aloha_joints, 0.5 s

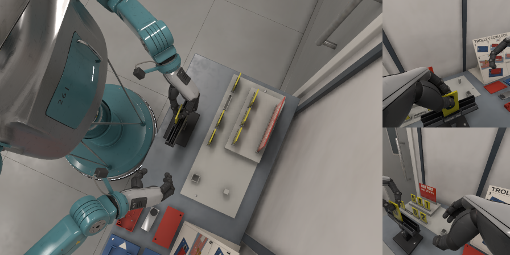R joints 19 67 -44 137 34 -45 80, 358 -153 1053, -2 58 -81, 100 2 0, 45, tips 15 17 125, 21 77 125, 4 76 125. L joints 7 16 -29 130 21 -77 45, 367 30 1037, -5 -54 -84, -99 12 -2, 0, tips 15 -41 125, 22 -55 125, 4 -55 125. Torso joints 444. Base. Camera 450 -173 2100, -3 16 -99, 96 28 1
[0.119, 0.276, -0.498, 2.277, 0.371, -1.336, 0.778, 0.00, 0.015, -0.041, 0.125, 0.022, -0.055, 0.125, 0.004, -0.055, 0.125, 0.333, 1.163, -0.769, 2.395, 0.598, -0.779, 1.391, 0.47, 0.015, 0.017, 0.125, 0.021, 0.077, 0.125, 0.004, 0.076, 0.125, 0.444, 0.000, 0.000, 0.000]

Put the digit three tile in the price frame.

[0.103, 0.306, -0.502, 2.250, 0.406, -1.258, 0.721, 0.00, 0.016, -0.053, 0.120, 0.021, -0.048, 0.122, 0.004, -0.051, 0.124, 0.333, 1.163, -0.769, 2.395, 0.598, -0.779, 1.391, 0.47, 0.015, 0.017, 0.124, 0.021, 0.077, 0.125, 0.004, 0.076, 0.125, 0.444, 0.000, 0.000, 0.000]
